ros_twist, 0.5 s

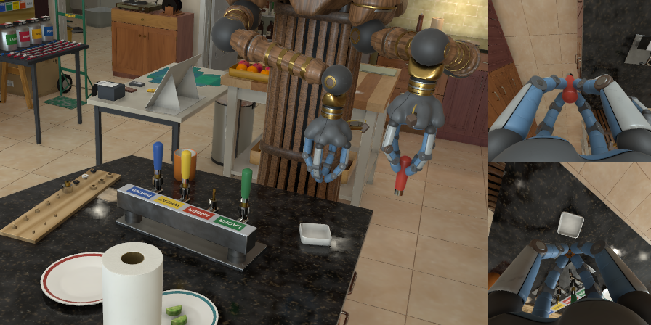R 643 295 211, 0 -1 -100, 100 -9 0, 14, tips 0 -17 177, 17 0 178, 0 16 178, -16 0 178. L 795 529 360, 0 0 -100, 74 -67 0, 23, tips 0 22 178, 21 1 179, 0 -20 178, -22 0 179. Base. Camera 2074 653 860, -85 -36 -40, -42 90 8

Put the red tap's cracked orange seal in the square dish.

right_twist: {linear: {x: -0.002, y: 0.005, z: -0.141}, angular: {x: 0.00, y: 0.00, z: -0.34}}
right_gripper: {position: 0.000}
right_thumb: {thumb_x: 0.000, thumb_y: 0.000, thumb_z: 0.000}
right_index: {index_x: 0.000, index_y: 0.000, index_z: 0.000}
right_middle: {middle_x: 0.000, middle_y: 0.000, middle_z: 0.000}
right_ring: {ring_x: 0.000, ring_y: 0.000, ring_z: 0.000}
left_twist: {linear: {x: 0.001, y: -0.001, z: 0.000}, angular: {x: 0.00, y: 0.00, z: 0.00}}
left_gripper: {position: 0.007}
left_thumb: {thumb_x: 0.000, thumb_y: 0.000, thumb_z: 0.000}
left_index: {index_x: 0.000, index_y: 0.000, index_z: 0.000}
left_middle: {middle_x: 0.000, middle_y: 0.000, middle_z: 0.000}
left_ring: {ring_x: 0.000, ring_y: 0.000, ring_z: 0.000}
cmd_vel: {linear: {x: 0.000, y: 0.000}, angular: {z: 0.000}}
